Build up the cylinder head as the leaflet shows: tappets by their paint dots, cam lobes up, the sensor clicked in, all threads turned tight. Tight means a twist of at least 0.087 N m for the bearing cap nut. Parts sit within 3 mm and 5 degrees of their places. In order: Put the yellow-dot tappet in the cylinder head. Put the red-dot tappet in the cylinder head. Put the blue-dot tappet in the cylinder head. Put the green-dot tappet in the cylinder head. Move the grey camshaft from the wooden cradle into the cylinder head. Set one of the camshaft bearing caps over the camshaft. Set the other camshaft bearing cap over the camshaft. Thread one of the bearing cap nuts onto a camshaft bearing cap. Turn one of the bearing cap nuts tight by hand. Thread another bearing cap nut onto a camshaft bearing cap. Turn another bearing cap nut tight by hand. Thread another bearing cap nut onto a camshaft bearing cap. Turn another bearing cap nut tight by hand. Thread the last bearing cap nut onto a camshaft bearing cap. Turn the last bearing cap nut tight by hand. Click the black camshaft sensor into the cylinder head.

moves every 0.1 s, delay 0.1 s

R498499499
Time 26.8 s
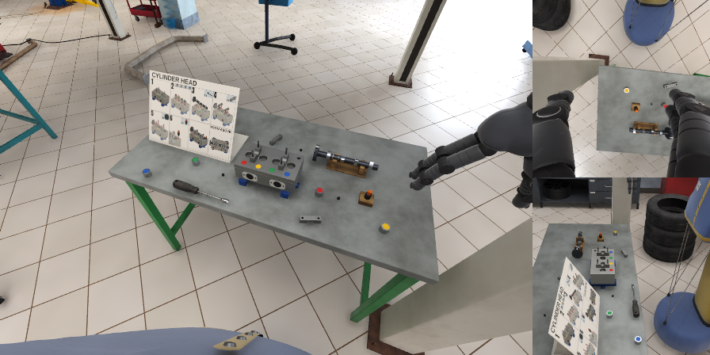C549 R600590322500600500405500531152t500408677i515590678m485590678e672477246 E518549

B500502500
B500509498
B500518496
B500526494
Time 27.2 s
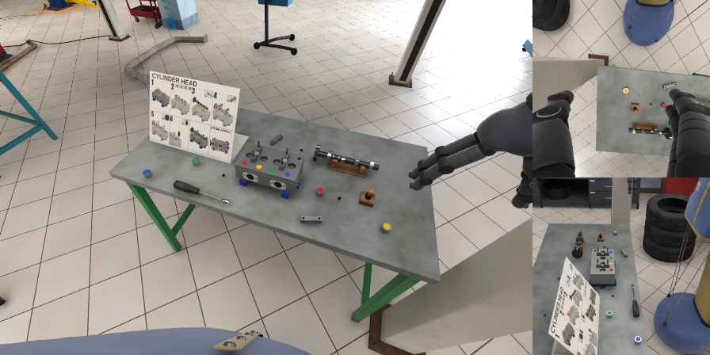C549 R599590322500600500405500531152t500408677i515590678m485590678e672477246 E518549

B500534493
B501542492
B501549490
B501556488
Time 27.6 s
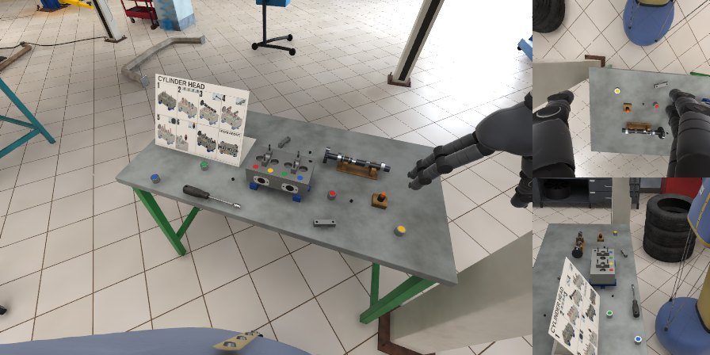C549 R599590322500600500405500531152t500408677i515590678m485590678e674477247 E518549

B501562487
B501566486
B501568486
B501571486
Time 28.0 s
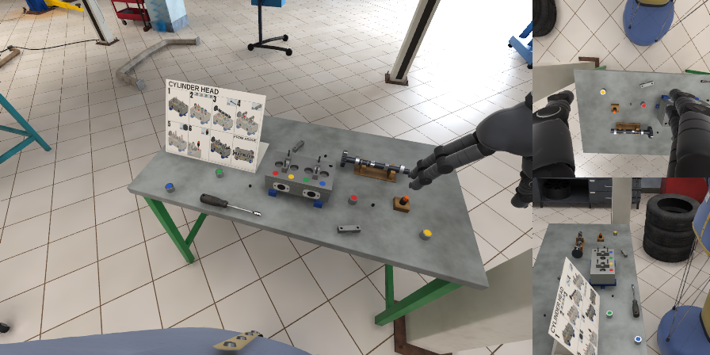C549 R599590322500600500405500531152t500408677i515590678m485590678e675477246 E518549

B501572485
B501571485
B501570486
B501567486
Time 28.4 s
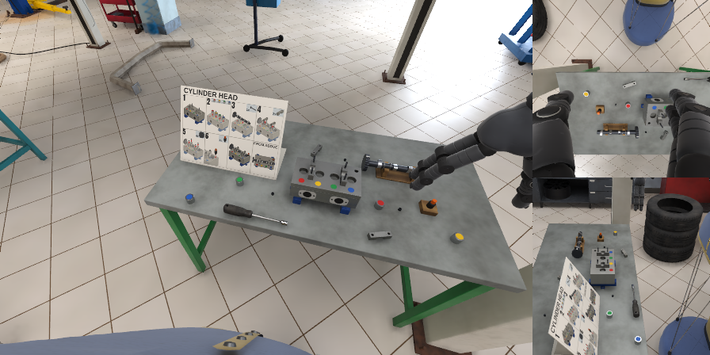C549 R600590322500600500405500531152t500408677i515590678m485590678e676477246 E518549

B501563487
B501558488
B501552489
B500546491
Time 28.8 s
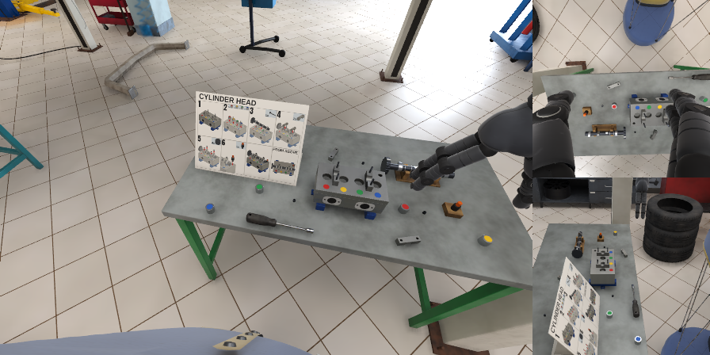C549 R600590322500600500405500531152t500408677i515590678m485590678e673478246 E518549

B500538492
B500530494
B500521496
B500512497
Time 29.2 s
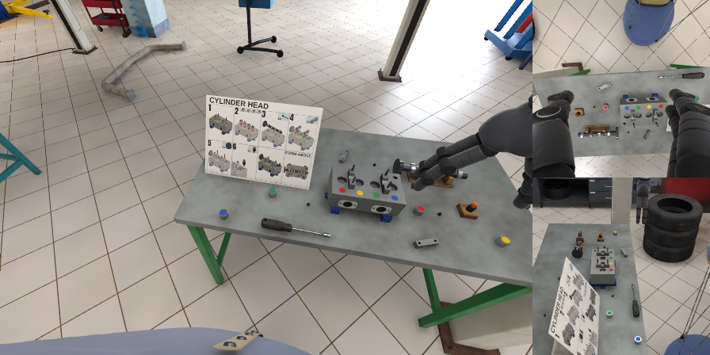C549 R601590322500600500405500531152t500408677i515590678m485590678e675478245 E518549

hold
hold
hold
R497498500
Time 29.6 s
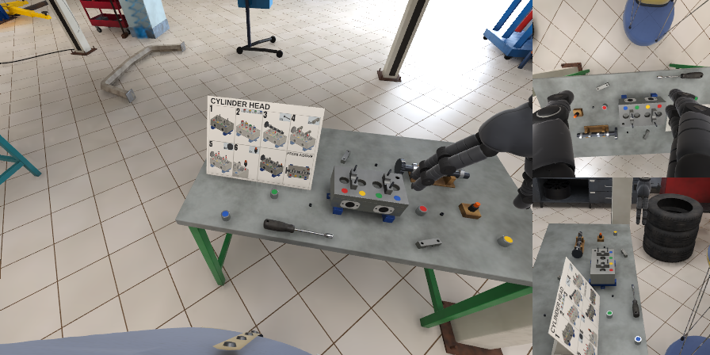C549 R600590322500600500405500531152t500408677i515590678m485590678e673478245 E518549

hold
hold
hold
hold
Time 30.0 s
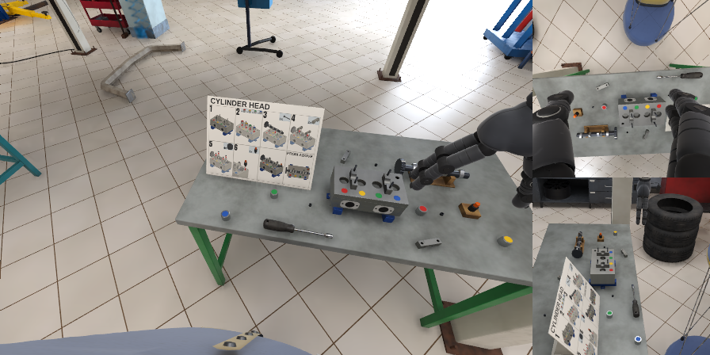C549 R600590322500600500405500531152t500408677i515590678m485590678e673477246 E518549

R501495499t500506500i500494500m500494500
R505494500500499500500t500512500i500488500m500488500
R514502502500496500500t500511500i500489500m500489500e501497489
R525514504500491500500t500510499i500490499m500490499e503501488
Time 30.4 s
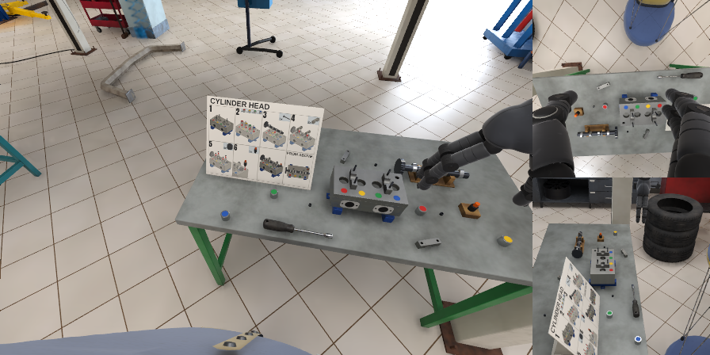C549 R602589322500600500404500529142t500417677i515581679m485581679e673477245 E518549

R535524505500485499500t500507499i500489499m500489499e511515490
R541531506500479499500t500506500i500489500m500489500e518526491
R544533506500475500500t500506500i500488500m500488500e518528492
R543533506500473500500t500507500i500487500m500487500e516527493
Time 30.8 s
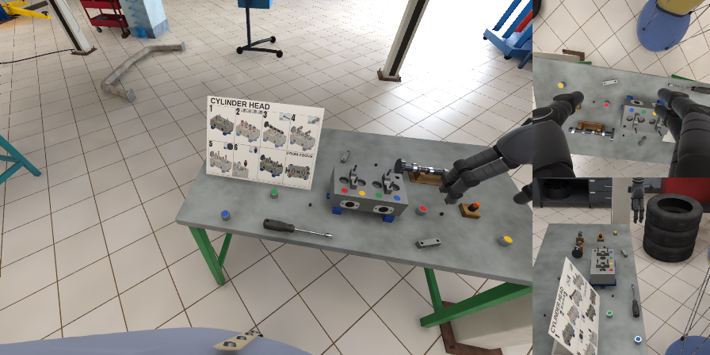C549 R618601325500600499400500504120t500426677i515569678m485569678e676481241 E518549

R541532506500471499500t500508500i500488500m500488500e514525494
R540532505500470499500t500508500i500488500m500488500
R540531505500469499500t500508500i500488500m500488500
R540530506500469499500t500509500i500488500m500488500
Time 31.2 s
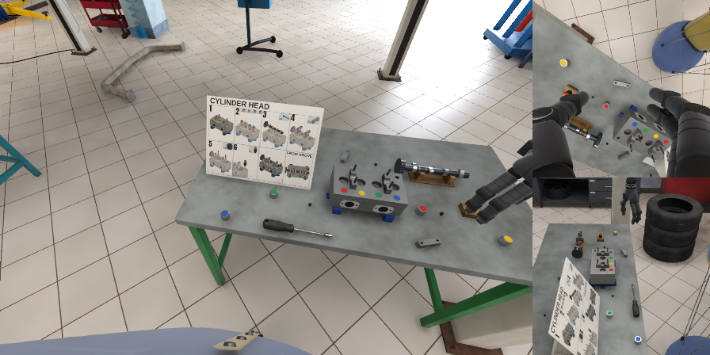C549 R634613328499600498406498467100t500434677i515556678m485556678e681491239 E518549

R540531506500468500500t500509500i500488500m500488500
R540531506501468500500t500510500i500488500m500488500e508518500
R540532505501469500500t500510500i500488500m500488500e508519501
R540531505500469500500t500511500i500488500m500488500e506517505
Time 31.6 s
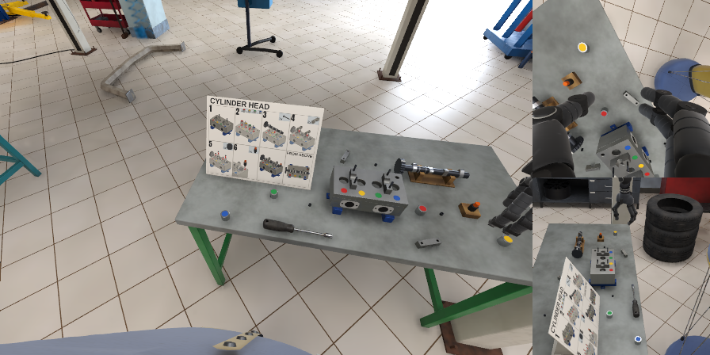C549 R654629331499600497435497424071t500446677i515540678m485540678e684497239 E518549

R541532505500470500500t500512500i500495500m500495500
R542532506500471500500t500512500i500495500m500495500
R544533507501472500500t500512500
R543533507501474500500t500501500i500499500m500499500
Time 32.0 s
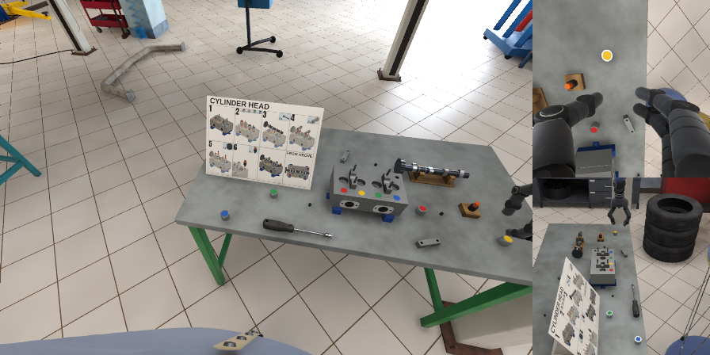C549 R670641333499600495469495405051t500458677i515532678m485532678e686503243 E518549

R541533505501478499500t500507498i500493498m500493498
R536530505501484499500t500504500i500499500m500499500e503518515
R525524503501490499500
R513517501t500500501
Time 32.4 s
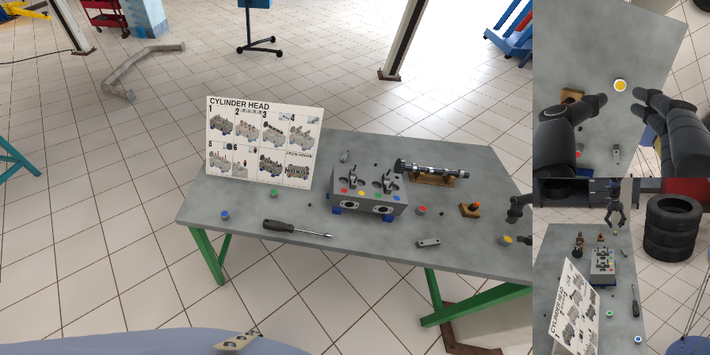C549 R689657336500600495503495400039t500467676i515528677m485528677e686508249 E518549

R503508501t500508498i500495499m500495499
Rt500502500i500501500m500501500
hold
hold
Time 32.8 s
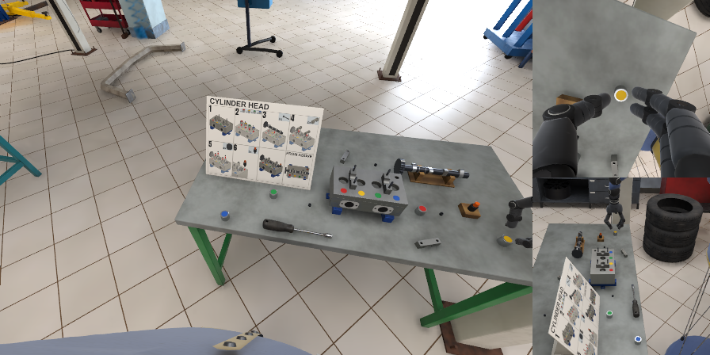C549 R691661337500600496504496400034t500471676i515527677m485527677e686511251 E518549

R499499499500500500500
hold
hold
hold
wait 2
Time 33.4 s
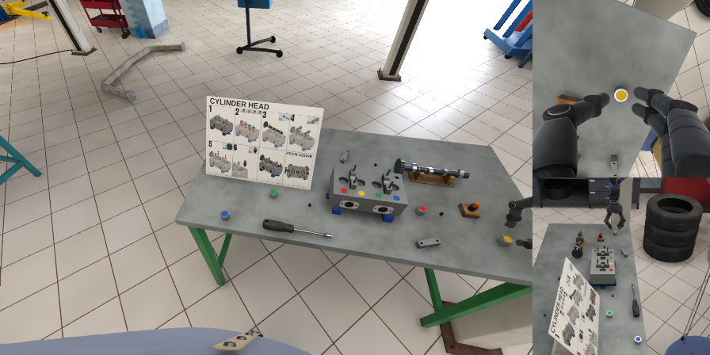C549 R691661337500600496504496400038t500469677i515529678m485529678e686511251 E518549

R498497499
R497496499
hold
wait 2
R498502499
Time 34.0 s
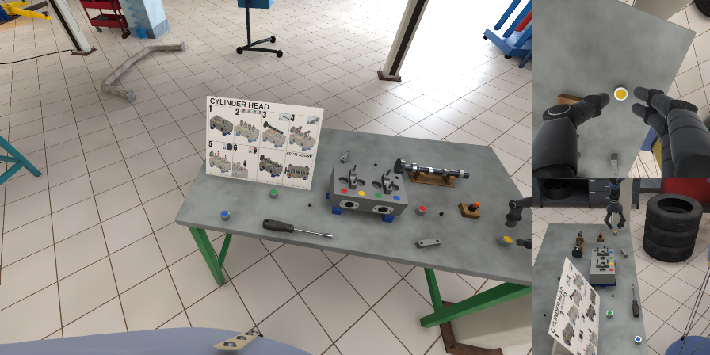C549 R691661337500600496504496400038t500469677i515529678m485529678e686510251 E518549

R498506499
R498510498
R497513499t500504500i500496500m500496500
R498514499t500505500
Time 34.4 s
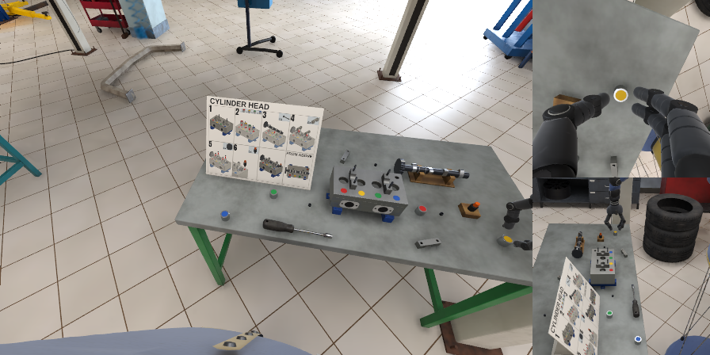C549 R690664336500600496504496400038t500469677i515529678m485529678e686512252 E518549

R499512499t500505500i500496500m500496500
R499508499t500505500i500496500m500496500
R499506499t500505500i500496500m500496500
Rt500505500i500496500m500496500
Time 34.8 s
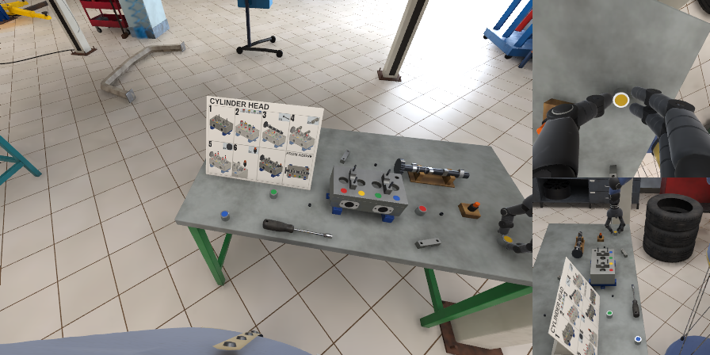C549 R690669336500600495504495400028t500475677i515525678m485525678e686514254 E518549

Rt500505500i500496500m500496500
Rt500499500i500496500m500501500
Ri500496501
Rt500502499i500501500m500499499
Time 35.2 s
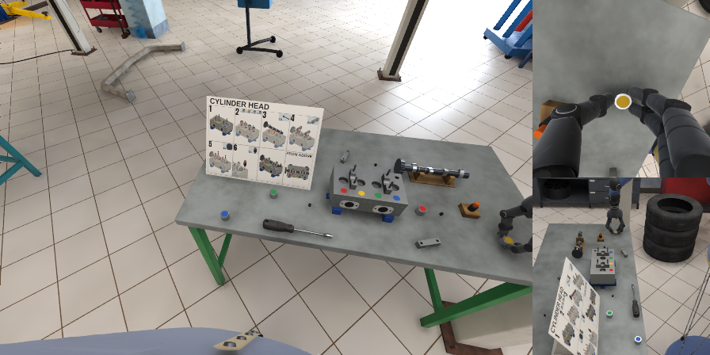C549 R690671336500600496504496400022t500478677i515521678m485523678e687515254 E518549

Rt500508498i500498499m500495499
Rt500511496i500495497m500492498
Rt500508498m500493499
R498497499t500508497i500494498m500492498
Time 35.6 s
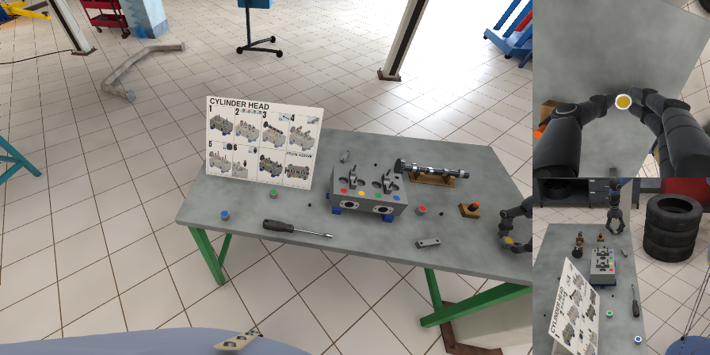C549 R690671336500600496504496400020t500479676i515520678m485523678e687515254 E518549

R497490499
R494481496t500509497
R483471488i500494498m500492497e502491481
R470464479m500491497e503488472
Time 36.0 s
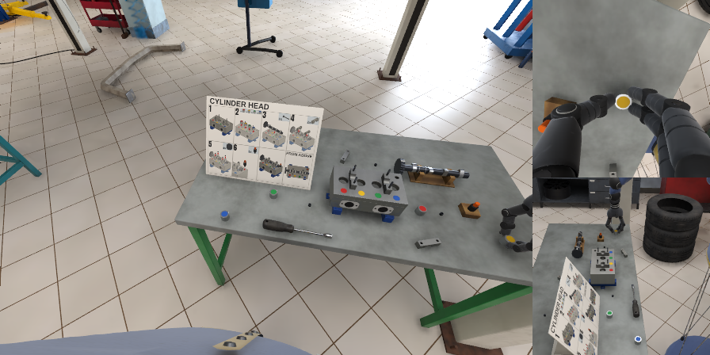C549 R689667336500600496504496400019t500479676i515520677m485523678e686513252 E518549

R460461471t500511496i500493498m500490497e503487466
R453461467i500492498e502487466
R450462465m500490497e502490465
R451463466
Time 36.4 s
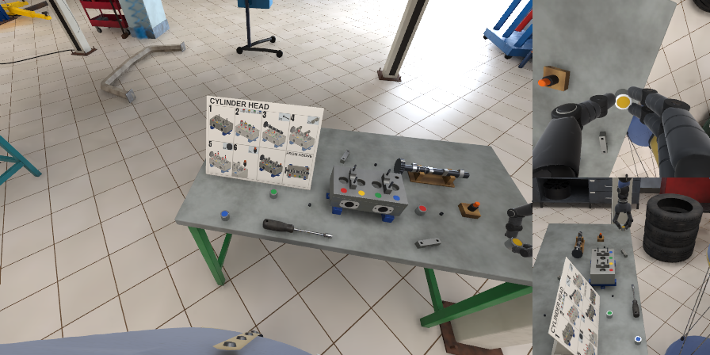C549 R674652325501600497504497400019t500480676i515519678m485523678e688507237 E518549

R454465468
R459469471
R469477479
R480485487
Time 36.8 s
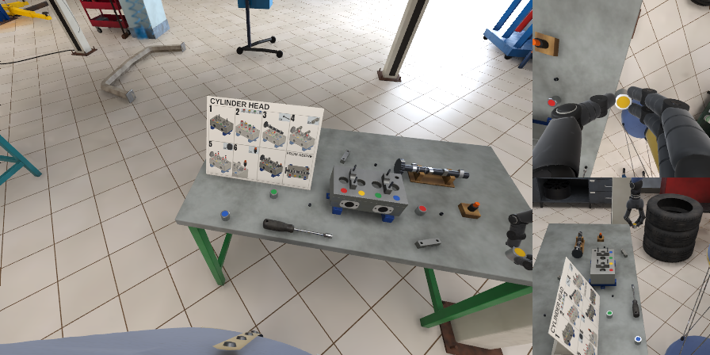C549 R656637311501600497504497400019t500480676i515519678m485523678e688503224 E518549

R490492494
hold
R498498499
hold
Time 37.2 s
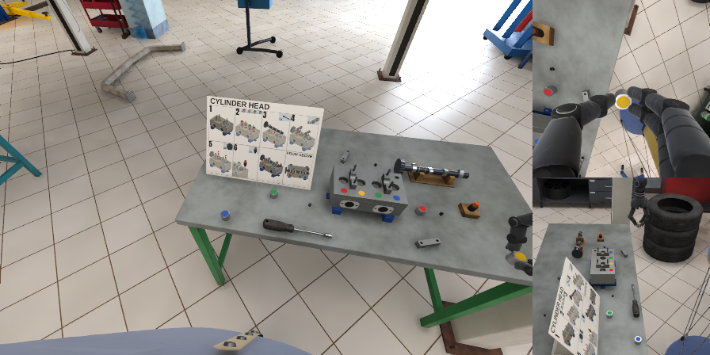C549 R651634308501600496504496400019t500480676i515519678m485523678e688501222 E518549

R498498499500500501500
R498497500
R496496503e502505501
R493493506e501503505
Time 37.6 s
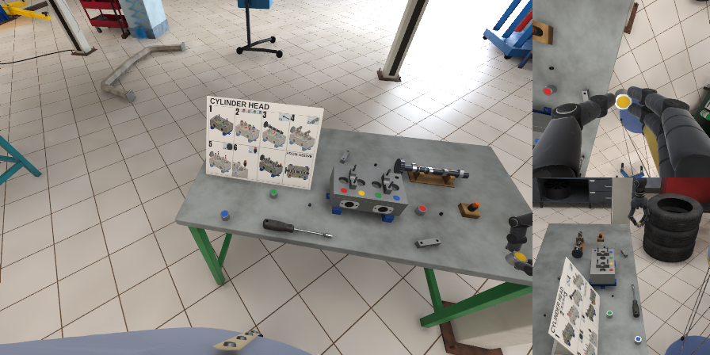C549 R650634308500600496504496400019t500480676i515519678m485523678e688501221 E518549

R490490509500501500500e499500509
R487486513e498498512
R483484516e498498516
R480482518e497498519
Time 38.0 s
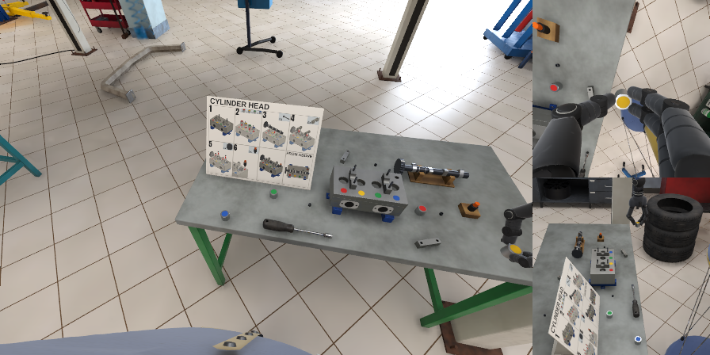C549 R647630312500600496504496400019t500480676i515519678m485523678e687500225 E518549

R476481520500501500500e496496522
R471481522e496498526
R467481522e495499529
R462481522e494499531
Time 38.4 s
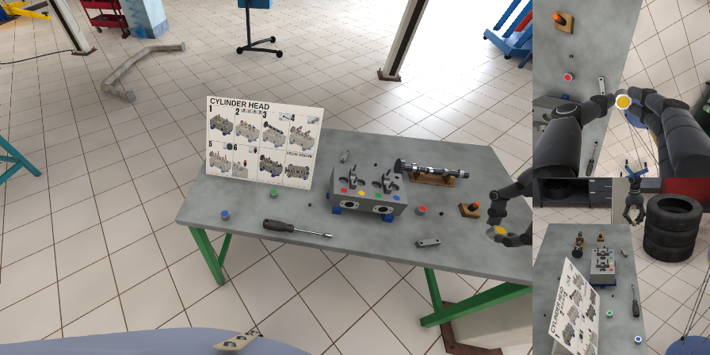C549 R637623320500600496503496400019t500480676i515519678m485523678e685497236 E518549

R458482522e493500533
R455483522e492503536
R452483520i500493498m500489496e491504537
R449484518e490505539
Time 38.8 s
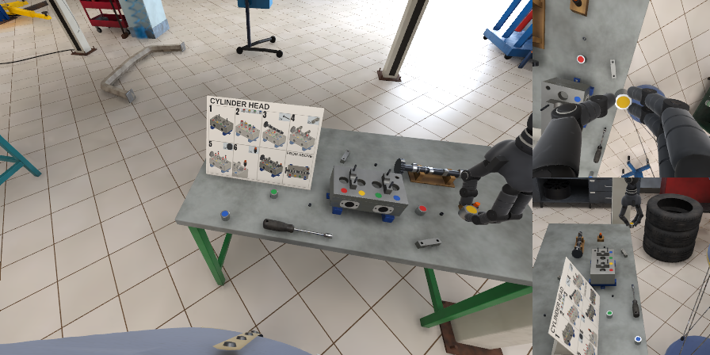C549 R620615330501600496502496400019t500480676i515519678m485523678e681495252 E518549

R446486516500499501500e489507541
R445487514e488509541
R445487510e486510540
R446488507e485511539
